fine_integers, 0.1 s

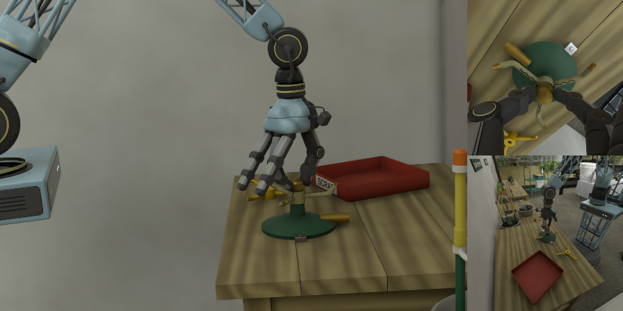R 677 -56 109, 0 0 -100, -91 -42 0, 23, tips 0 -25 175, 30 120 161, 0 22 177, -30 120 161. Camera 309 -1335 466, 18 96 -22, 98 -20 -8
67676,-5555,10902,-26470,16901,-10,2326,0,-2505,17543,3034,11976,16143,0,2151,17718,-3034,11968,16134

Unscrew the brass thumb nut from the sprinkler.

67640,-5461,10987,-29331,11000,-56,826,0,-205,16643,3034,11176,16743,0,-970,16217,-3034,11168,16734
